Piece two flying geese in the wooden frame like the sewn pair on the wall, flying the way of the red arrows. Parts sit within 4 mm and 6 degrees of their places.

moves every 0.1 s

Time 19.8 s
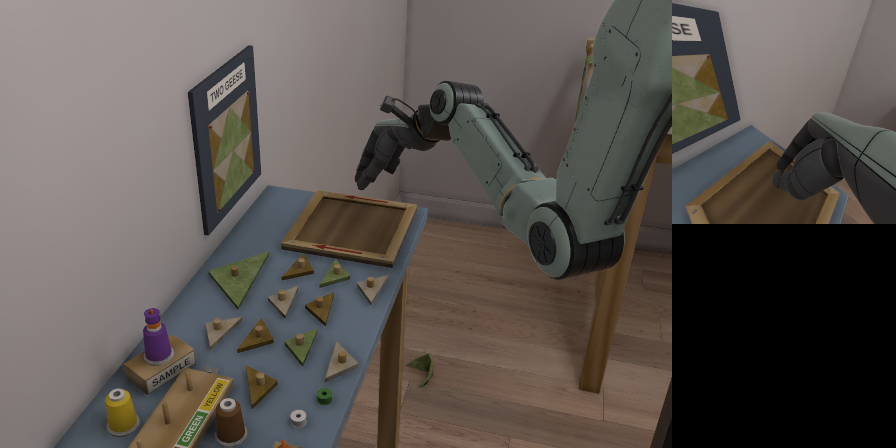C531 R515667559449586493490502599000t520545648i522568650m508552590r486549580e580633453

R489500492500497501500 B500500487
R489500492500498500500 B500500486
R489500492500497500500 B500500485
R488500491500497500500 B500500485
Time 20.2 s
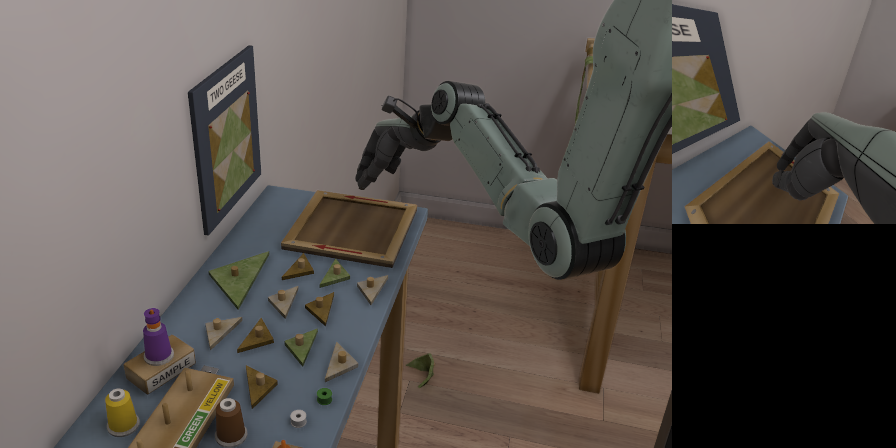C531 R516667559448585493490502599000t520545648i522568650m508552590r486549580e581633453

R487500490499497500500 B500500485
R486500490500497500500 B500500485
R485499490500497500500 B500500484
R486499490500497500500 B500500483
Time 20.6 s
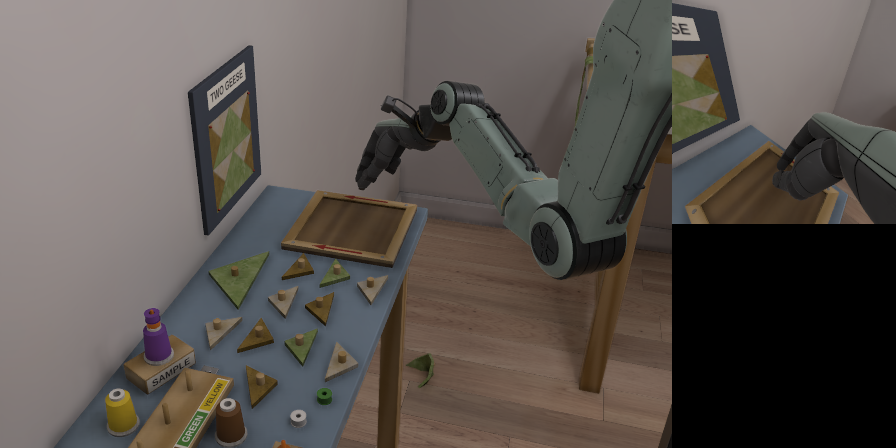C531 R516667559449585493490503599000t520545648i522568650m508552590r486549580e581634453

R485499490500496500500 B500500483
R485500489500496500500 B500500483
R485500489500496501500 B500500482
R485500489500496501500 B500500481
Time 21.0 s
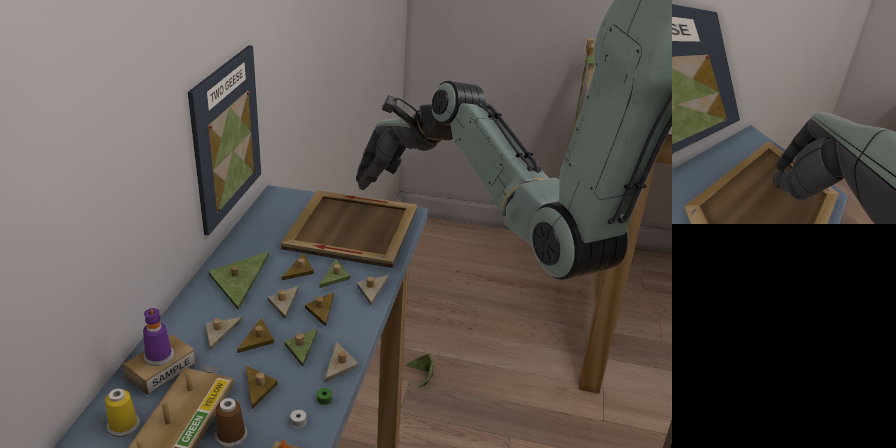C531 R516667559448585493490502599000t520545648i522568650m508552590r486549580e582634454

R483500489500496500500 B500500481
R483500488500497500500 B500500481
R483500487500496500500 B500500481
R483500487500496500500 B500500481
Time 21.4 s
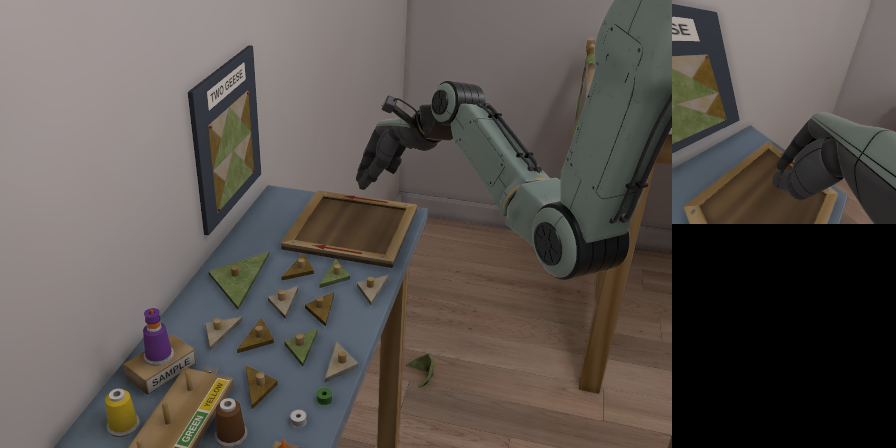C531 R516667559449586493490502599000t520545648i522568650m508552590r486549580e582634454

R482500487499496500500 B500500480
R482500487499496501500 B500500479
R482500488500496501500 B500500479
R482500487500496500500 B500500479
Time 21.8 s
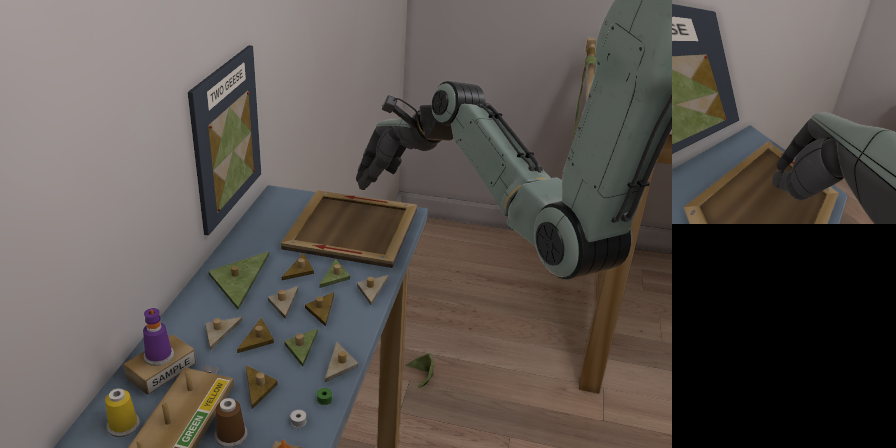C531 R516667559448585493490503600000t520545648i522568650m508552590r486549580e583634454

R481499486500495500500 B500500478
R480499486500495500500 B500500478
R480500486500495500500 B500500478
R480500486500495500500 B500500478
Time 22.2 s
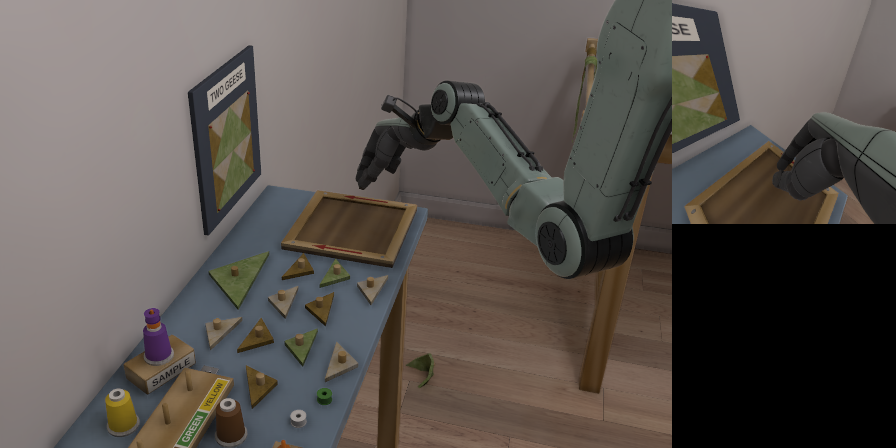C531 R516667559449586493490502599000t520545648i522568650m508552590r486549580e584634455

R480500486500496501500 B500500477
R480500485500496501500 B500500477
R480500485500495500500 B500500477
R479500485500495500500 B500500477
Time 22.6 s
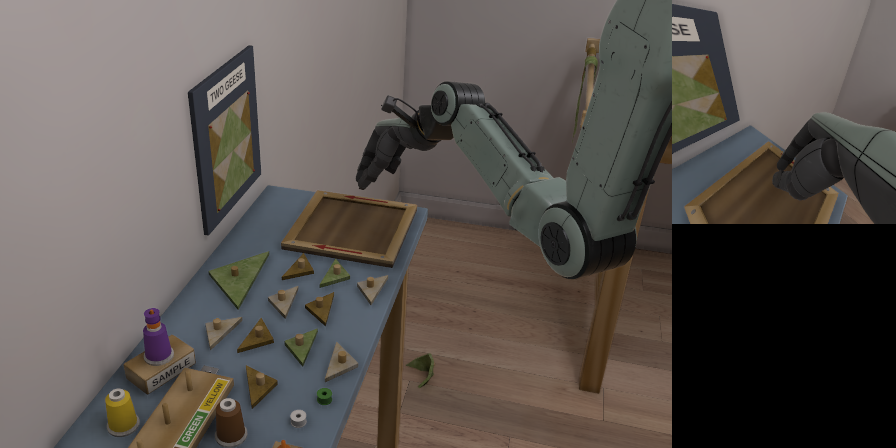C531 R516667559449586493490502599000t520545648i522568650m508552590r486549580e585634455

R479500485500495500500 B500500476
R479500485499495500500 B500500476
R479500484499495501500 B500500476
R478500484500495501500 B500500476
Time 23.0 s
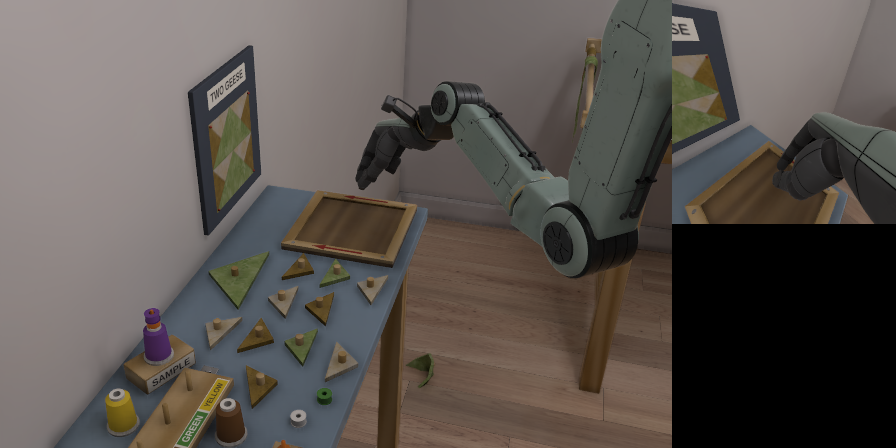C531 R516667559448585493490503599000t520545648i522568650m508552590r486549580e586634455

R478500484500495500500 B500500476
R478499484500495500500 B500500476
R478500484500495500500 B500500476
R478500484500495500500 B500500475
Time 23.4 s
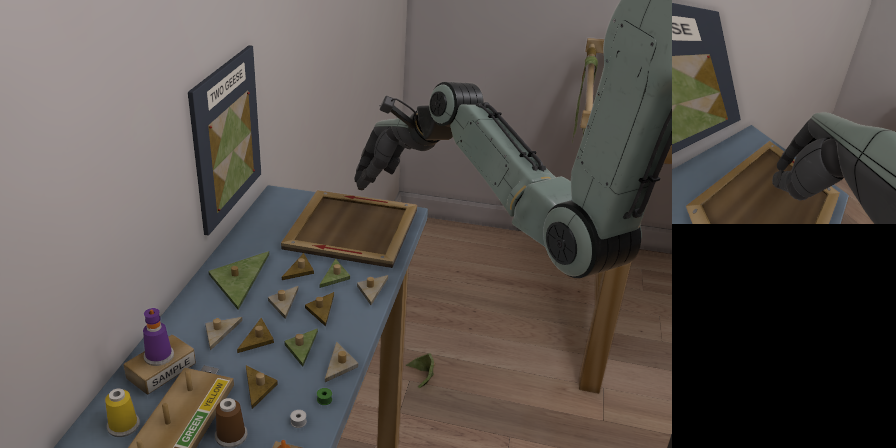C531 R515667559449586493490502599000t520545648i522568650m508552590r486549580e587634456

R478500484500494501500 B500500475
R478500484500494501500 B500500475
R478500484499495500500 B500500475
R478499484500495500500 B500500475
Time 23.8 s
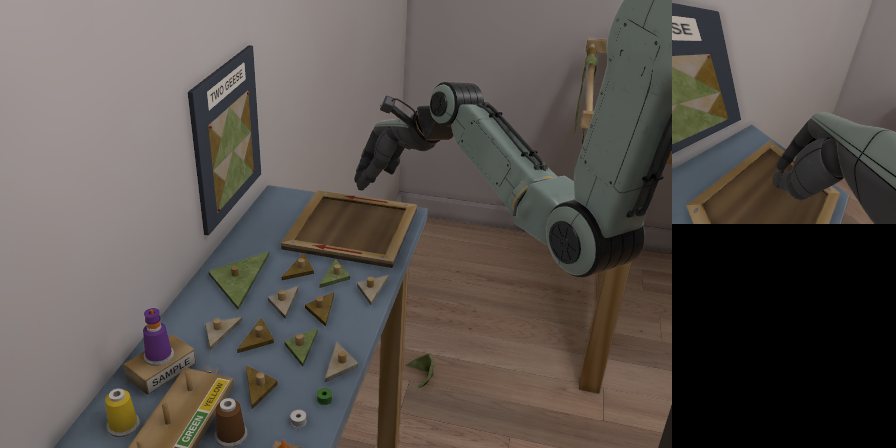C531 R515667559449586493490503599000t520545648i522568650m508552590r486549580e588634456

R477499484500495500500 B500500475
R477500483500495500500 B500500475
R478500483500494501500 B500500475
R478500483499494501500 B500500475
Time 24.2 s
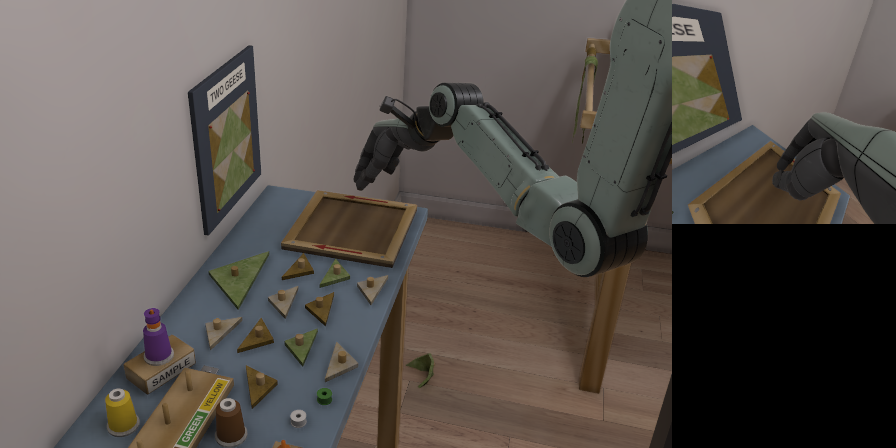C531 R515667558449585492489502599000t520545648i522568650m508552590r486549580e589635457

R477500484499495500500 B500500475
R477500484500495500500 B500500475
R478500483500495500500 B500500476
R478500483500495500500 B500500476
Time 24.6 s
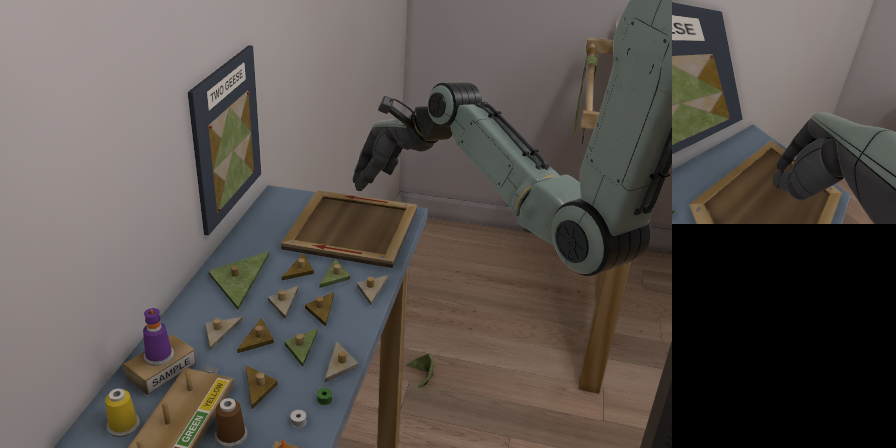C531 R514667558449586492489503599000t520545648i522568650m508552590r486549580e590635458

R478500484500494501500 B500500475
R478500484500494501500 B500500475
R478500484500495500500 B500500476
R478499484500495500500 B500500476
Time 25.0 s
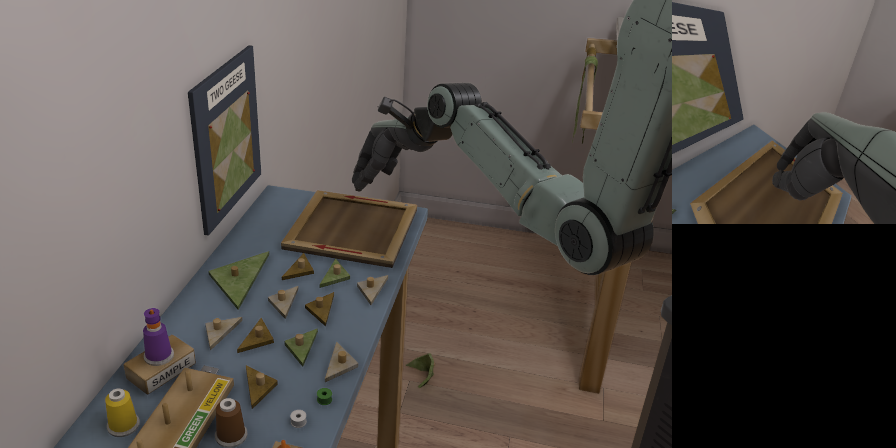C531 R514667558449586492489502599000t520545648i522568650m508552590r486549580e591635458

R478499484500495501500 B500500475
R478500484500495501500 B500500476
R478500483499495500500 B500500476
R478500484499495500500 B500500476
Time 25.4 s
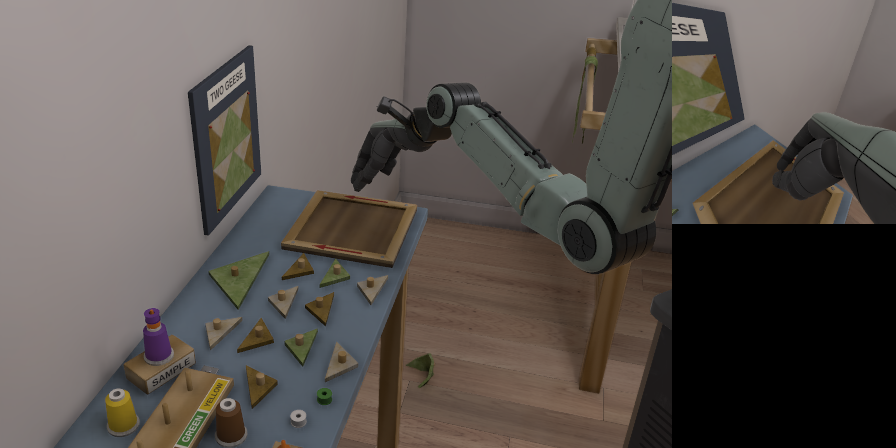C531 R514667557449585492489503599000t520545648i522568650m508552590r486549580e592635459

R479500485500495500500 B500500477
R479500484500495500500 B500500477
R479500483500495501500 B500500477
R480500484500495501500 B500500477
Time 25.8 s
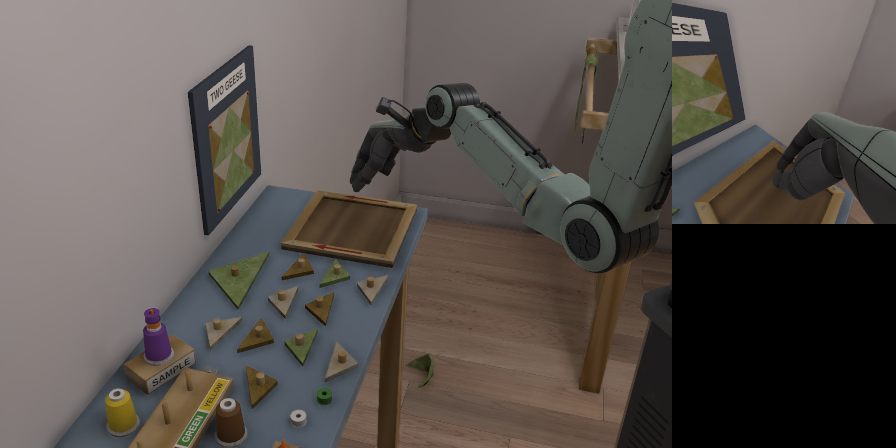C531 R513667557449585492488502599000t520545648i522568650m508552590r486549580e594635459

R480500485500495500500 B500500477
R479499485500495500500 B500500478
R479500485500495500500 B500500478
R480500485500495500500 B500500478
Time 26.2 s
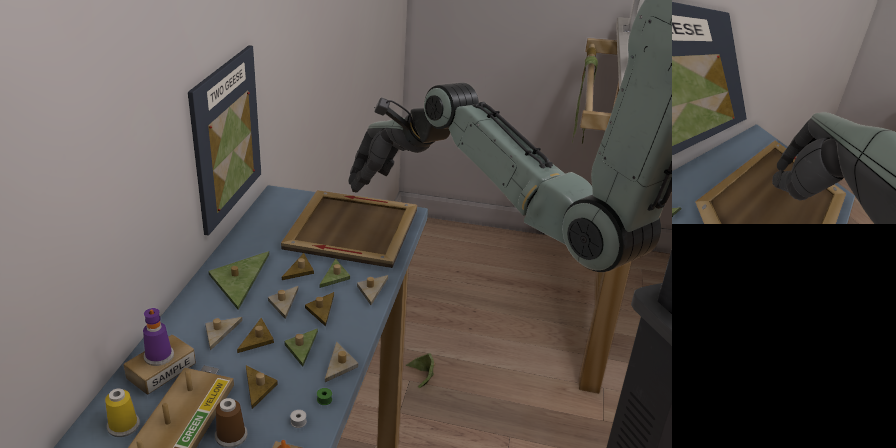C531 R512667557449586492488502599000t520545648i522568650m508552590r486549580e594634460

R481500485500495501500 B500500478
R481499485499495501500 B500500479
R481500485499495500500 B500500480
R481500486500496500500 B500500480
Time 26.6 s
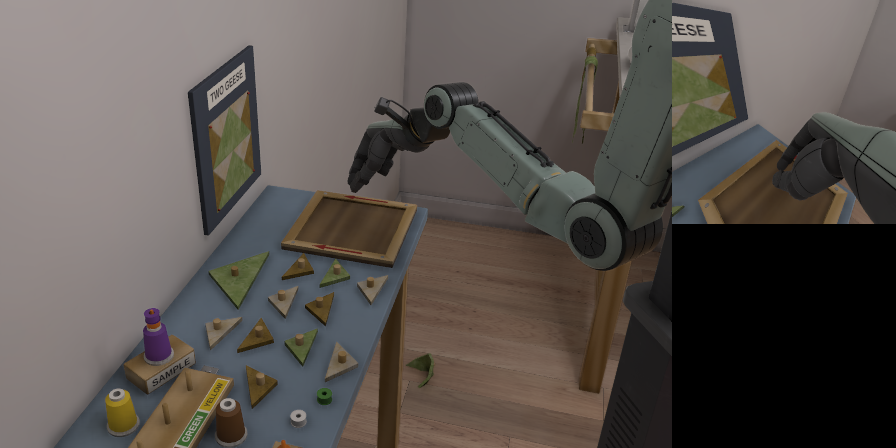C531 R512667556449585491487503599000t520545648i522568650m508552590r486549580e595634461

R482500486500496500500 B500500480
R483500486500496500500 B500500480
R482500487500496501500 B500500480
R482500486500495501500 B500500481
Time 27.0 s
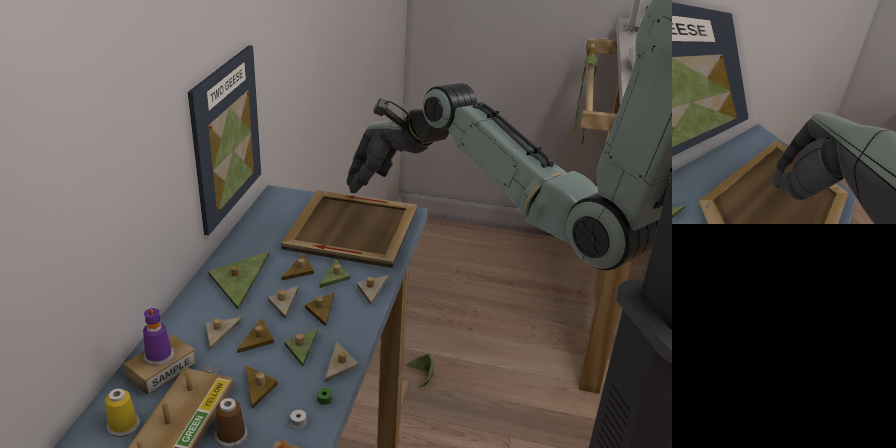C531 R511667556449585491487502599000t520545648i522568650m508552590r486549580e596634461

R483499487500495500500 B500500482
R483499487500496500500 B500500482
R483500487500496500500 B500500482
R484500487500496500500 B500500482
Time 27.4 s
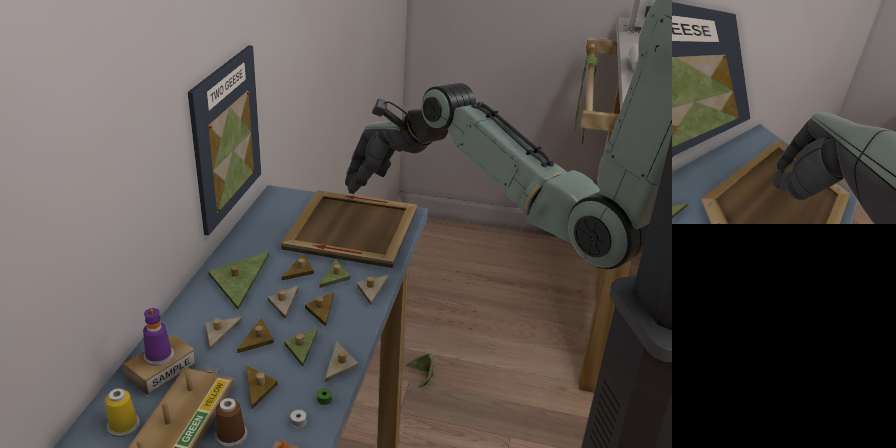C531 R511667555449586491486502599000t520545648i522568650m508552590r486549580e597634462

R485500488499497500500 B500500483
R485500489499497500500 B500500484
R485500489500496501500 B500500484
R485500489500496501500 B500500484
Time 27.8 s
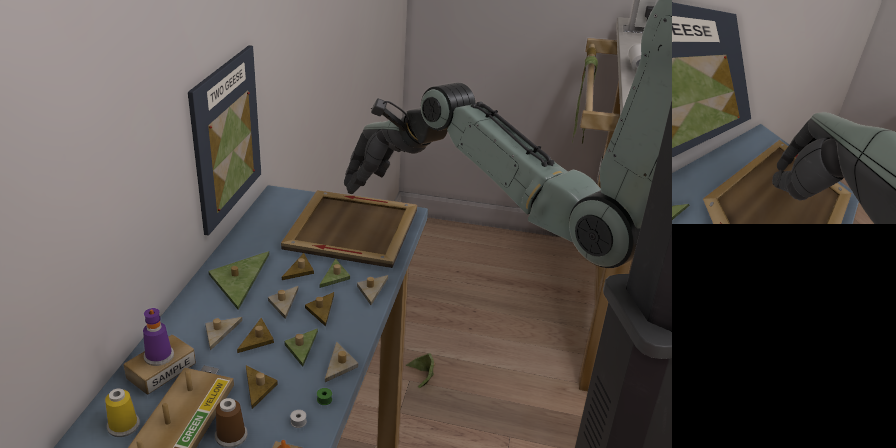C531 R510667555449585491486502599000t520545648i522568650m508552590r486549580e597634462

R486500488500496500500 B500500485
R487499489500497500500 B500500486
R487500490500497500500 B500500486
R487500490500497500500 B500500486
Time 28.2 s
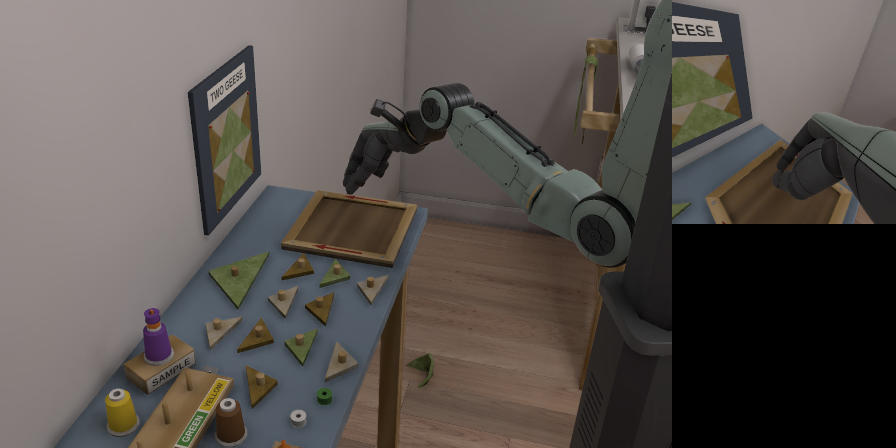C531 R510667554449585490485502599000t520545648i522568650m508552590r486549580e598634462

R487500490500497500500 B500500487
R488500491500497500500 B500500488
R489500491500497500500 B500500488
R490499491500497500500 B500500488
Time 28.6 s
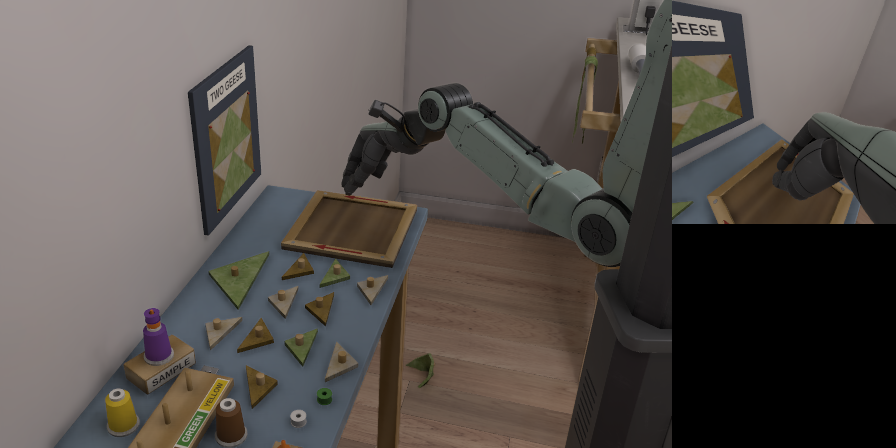C531 R509667554449586490485502599000t520545648i522568650m508552590r486549580e598634463

R490499492 B500500489
R489500492500498501500 B500500490
R490500493500497501500 B500500491
R491500493 B500500491
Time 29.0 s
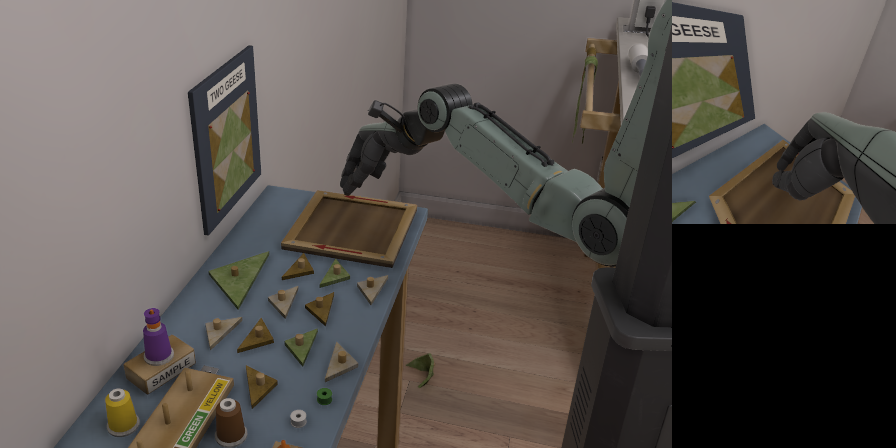C531 R508667554449585490484502599000t520545648i522568650m508552590r486549580e598634463

R491500493499498500500 B500500491
R493500493499498500500 B500500492
R494500494500498500500 B500500493
R493500494500498500500 B500500493
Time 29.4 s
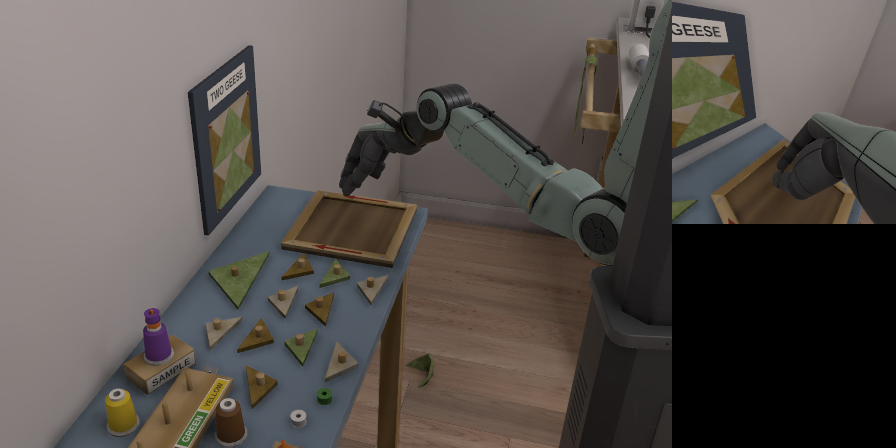C531 R508667553449585489484503599000t520545648i522568650m508552590r486549580e599634463

R493500495500498500500 B500500493
R494500496 B500500494
R495500496500499500500 B500500495
R495500496 B500500495
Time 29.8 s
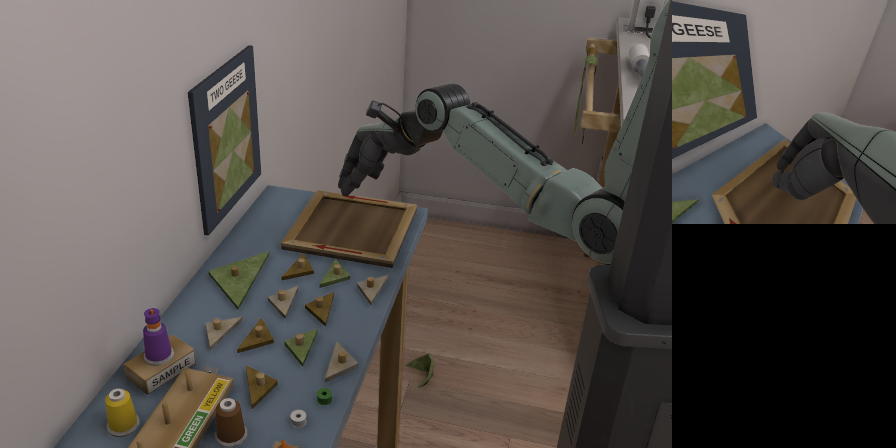C531 R508667553449585489484503599000t520545648i522568650m508552590r486549580e599634463

R495500496500499500500 B500500496
R496500496500498500500 B500500497
R497500497 B500500497
R497500498
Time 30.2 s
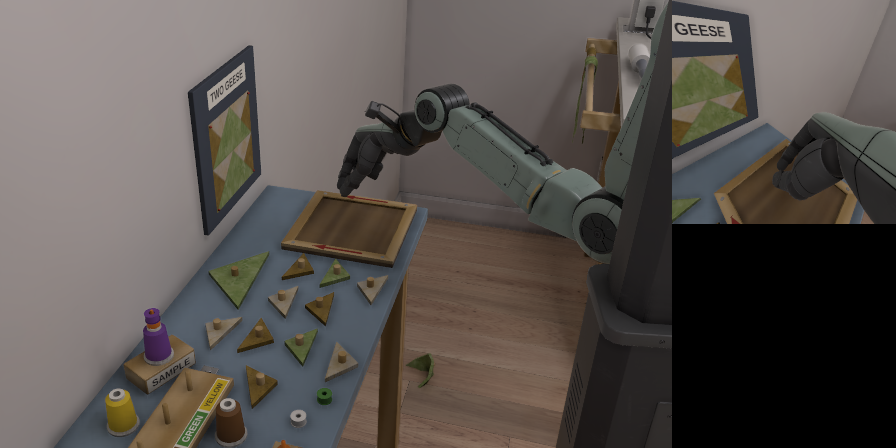C531 R507667552449585489483503598000t520545648i522568650m508552590r486549580e599634463

R498500498 B500500499
R498500498
R498500498500499500500
hold
